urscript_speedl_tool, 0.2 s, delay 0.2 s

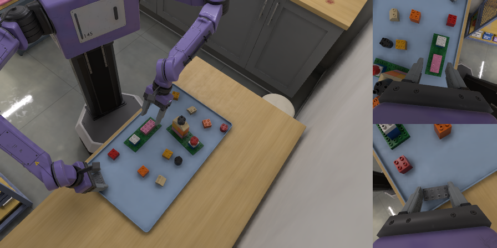R -216 1005 314, 43 87 24, 49 0 -87, 63. L -42 922 538, -26 89 -38, -82 0 57, 56. Base. Camera 1030, 9 87 48, 99 -10 0

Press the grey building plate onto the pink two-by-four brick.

speedl(in_tool([0.043, -0.012, -0.033, -0.04, 0.01, 0.08]), a=5) # right
rq_move(112) # right
speedl(in_tool([-0.066, -0.160, -0.087, 0.34, 0.05, -0.67]), a=5) # left
rq_move(102) # left
set_base([0.000, 0.000, 0.00])
